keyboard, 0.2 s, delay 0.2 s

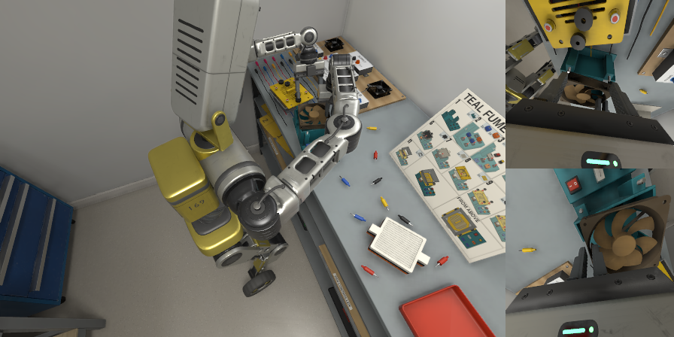R 232 683 692, 1 100 0, -100 1 7, 11. L 164 665 793, 4 91 -41, 99 0 11, 78. Base. Camera 1640, -9 83 55, 99 10 0

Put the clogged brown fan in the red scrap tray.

R> r4 x11
